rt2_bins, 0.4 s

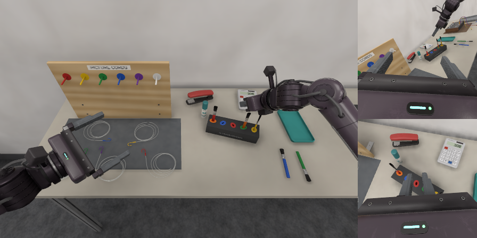R 653 -253 190, 65 22 -72, 33 -95 0, 21. L 423 169 295, 68 -73 -7, -69 -59 -42, 110. Camera 134 0 676, 67 0 -74, 0 -100 0

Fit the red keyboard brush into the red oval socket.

0 137 147 129 128 128 185 206 128 128 128 128 128 128 0
